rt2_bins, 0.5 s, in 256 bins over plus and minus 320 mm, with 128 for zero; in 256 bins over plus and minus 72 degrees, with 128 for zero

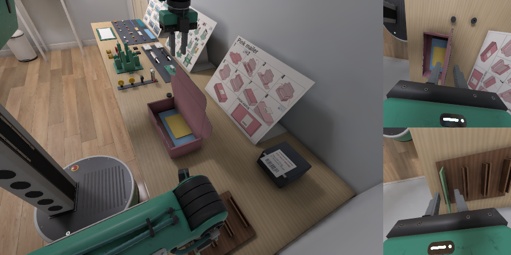R 478 -537 70, -1 -1 -100, 99 13 -1, 34. L 590 -30 293, -1 0 -100, 99 14 -1, 30. Base. Camera 421 -621 569, 26 63 -74, 94 -32 5

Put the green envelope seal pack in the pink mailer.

0 128 128 128 128 128 128 255 128 128 128 128 128 128 185 128 128 128
